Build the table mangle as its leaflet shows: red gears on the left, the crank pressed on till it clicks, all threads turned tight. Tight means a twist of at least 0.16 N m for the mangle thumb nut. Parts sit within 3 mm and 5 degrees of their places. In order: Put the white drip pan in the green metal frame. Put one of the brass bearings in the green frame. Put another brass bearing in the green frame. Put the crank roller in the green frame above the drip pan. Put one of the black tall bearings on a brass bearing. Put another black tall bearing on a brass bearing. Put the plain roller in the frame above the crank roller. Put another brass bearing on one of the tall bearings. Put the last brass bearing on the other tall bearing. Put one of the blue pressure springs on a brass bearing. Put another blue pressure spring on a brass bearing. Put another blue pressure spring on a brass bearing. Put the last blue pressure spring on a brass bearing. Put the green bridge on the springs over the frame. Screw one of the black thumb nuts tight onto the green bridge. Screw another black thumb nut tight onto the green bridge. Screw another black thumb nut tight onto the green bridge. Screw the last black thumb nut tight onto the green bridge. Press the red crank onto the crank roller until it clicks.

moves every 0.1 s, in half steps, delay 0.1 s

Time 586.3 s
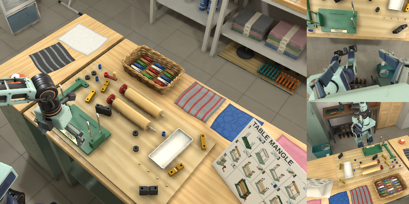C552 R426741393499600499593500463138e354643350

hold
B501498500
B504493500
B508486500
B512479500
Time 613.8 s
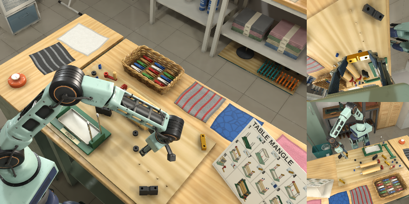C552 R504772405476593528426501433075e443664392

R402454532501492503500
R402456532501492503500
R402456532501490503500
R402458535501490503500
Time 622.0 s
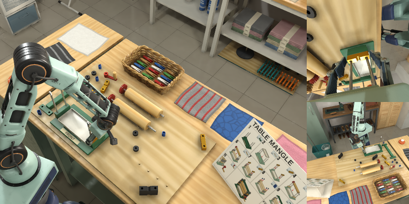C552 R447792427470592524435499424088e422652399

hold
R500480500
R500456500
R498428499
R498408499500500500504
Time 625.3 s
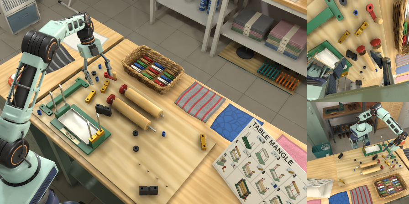C552 R444775499524593471575502566092e413673439

R498556555500438500500
R499556548500446500500
R500554535502460501500
R498548522503472499500
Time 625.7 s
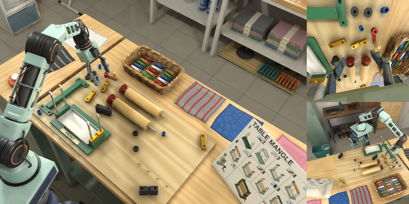C552 R444787510533593484539502592092e413679444

R500538512501484498500
R500526504500494500500
R501512503
hold
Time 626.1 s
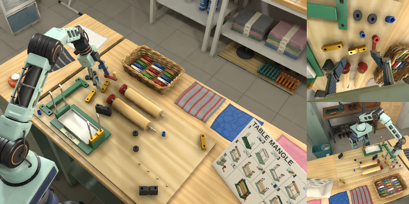C552 R444795512535593487530502595093e413682447

R500500500
hold
R500502500
R503514499
R504530500
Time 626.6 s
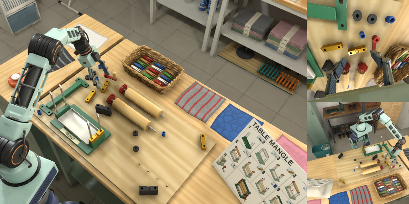C552 R444796512535593487530502595092e413683447

R503540499
R500540500
R500530500
R500520500
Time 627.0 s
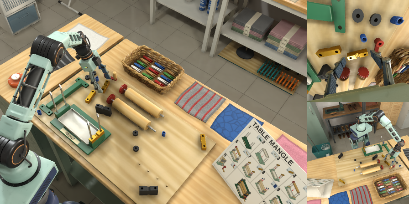C552 R444803512535593487530502595093e414687449

hold
R500502500
R500500500502500501474
hold
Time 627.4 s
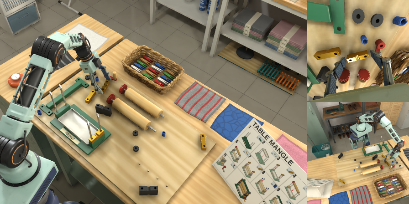C552 R444805512535593488530501595091e414688450

hold
hold
hold
hold
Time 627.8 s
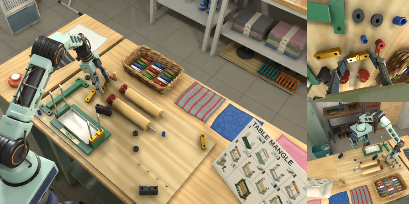C552 R444805512534593488530501595075e414688450

hold
hold
R500482500
R500460500
R499432497
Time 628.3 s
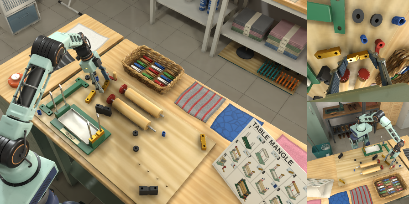C552 R444801513534593488530501595075e414686448

R496414495
R489402491498502499500
R481400484498504499500
R471402478500508500500
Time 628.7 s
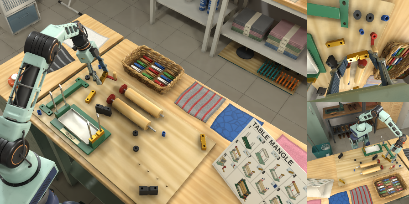C552 R443784511534593488531501595075e412678443

R466408470500510500500
R456416464498510499500
R448424459498512499500
R438434451498514499500
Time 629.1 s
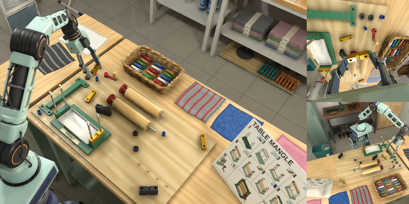C552 R433763503534593485538501592075e405663432

R432442445499516502500
R431452444499516502500
R427462442497518501500
R422472439497518501500
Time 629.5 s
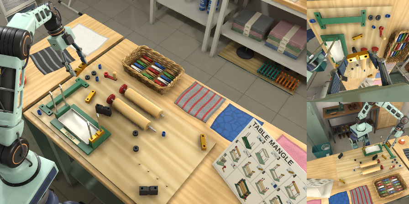C552 R420753493532593482548501588075e400656424

R420480438500518500500
R427486440500518500500
R432492445499516502500
R444498457497514501500
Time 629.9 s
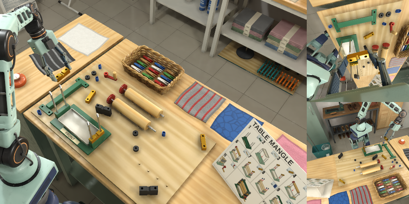C552 R404748480530593478559500581075e393650415

R455500466497510501500
R468500476499508502500
R480500483
R490500494
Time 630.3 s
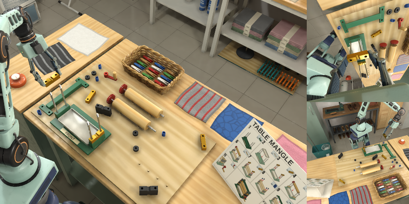C552 R395748472528593475565501576075e390648410

hold
hold
hold
hold
hold
